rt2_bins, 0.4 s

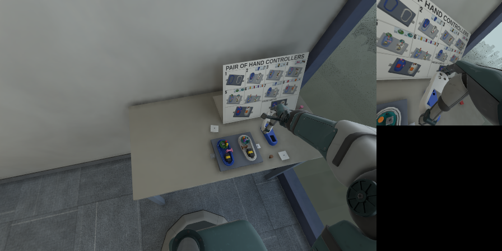R 393 533 134, -7 11 -99, 68 73 4, 96, tips 16 -18 120, 22 112 121, 4 112 123. Base. Head 77 60. Camera -45 238 764, 11 48 -87, 98 -22 0

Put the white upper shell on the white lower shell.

0 50 116 123 128 127 155 0 127 128 128 127 127 128 128 128 128 128 128 128 128 128
